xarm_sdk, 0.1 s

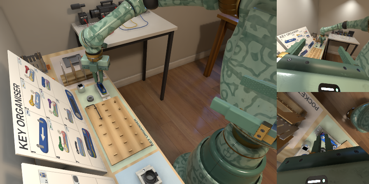R 448 -510 47, 0 -1 -100, -82 57 -1, 13. L 341 17 355, 21 -97 -7, -97 -21 -12, 110. Base. Camera 613 134 577, -37 -63 -69, -87 50 1
right.set_servo_cartesian([448.4, -509.6, 46.9, -179.7, -0.2, -124.7])
right.set_gripper_position(103)
left.set_servo_cartesian([341.2, 17.3, 354.6, -119.0, -81.8, -138.9])
left.set_gripper_position(850)
base.move(0.0, 0.0, 0.0)

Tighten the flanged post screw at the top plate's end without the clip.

right.set_servo_cartesian([449.2, -506.2, 51.8, -179.7, -0.2, -121.0])
left.set_servo_cartesian([341.1, 17.5, 354.4, -118.9, -81.8, -138.9])
